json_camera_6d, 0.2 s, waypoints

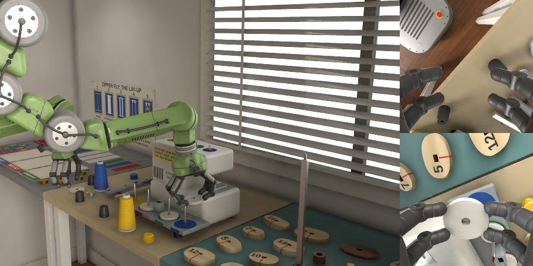R -18 194 1346, 13 93 33, -93 23 -28, 41, tips 18 -29 131, 18 28 132, -18 28 132, -18 -29 132. L -446 167 1590, 4 96 26, 13 -26 96, 56, tips 19 36 136, 18 -36 136, -18 -36 136, -18 36 136. Base. Camera 606, 1 -98 -22
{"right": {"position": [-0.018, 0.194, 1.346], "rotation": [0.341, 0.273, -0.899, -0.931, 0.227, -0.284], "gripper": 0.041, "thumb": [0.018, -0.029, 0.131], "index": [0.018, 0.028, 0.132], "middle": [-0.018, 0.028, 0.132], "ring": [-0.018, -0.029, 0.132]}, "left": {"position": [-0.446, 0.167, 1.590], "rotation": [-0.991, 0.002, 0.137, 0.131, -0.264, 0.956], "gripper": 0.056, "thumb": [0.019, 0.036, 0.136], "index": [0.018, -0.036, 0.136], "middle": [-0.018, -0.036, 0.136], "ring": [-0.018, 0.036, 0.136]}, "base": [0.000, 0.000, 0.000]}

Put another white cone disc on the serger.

{"right": {"position": [-0.036, 0.191, 1.362], "rotation": [0.274, 0.296, -0.915, -0.953, 0.212, -0.217], "gripper": 0.027, "thumb": [0.018, -0.027, 0.130], "index": [0.018, 0.024, 0.131], "middle": [-0.018, 0.024, 0.131], "ring": [-0.018, -0.023, 0.130]}, "left": {"position": [-0.446, 0.167, 1.590], "rotation": [-0.991, 0.003, 0.137, 0.131, -0.265, 0.955], "gripper": 0.056, "thumb": [0.019, 0.036, 0.136], "index": [0.018, -0.037, 0.136], "middle": [-0.018, -0.036, 0.136], "ring": [-0.018, 0.037, 0.136]}, "base": [0.000, 0.000, 0.000]}
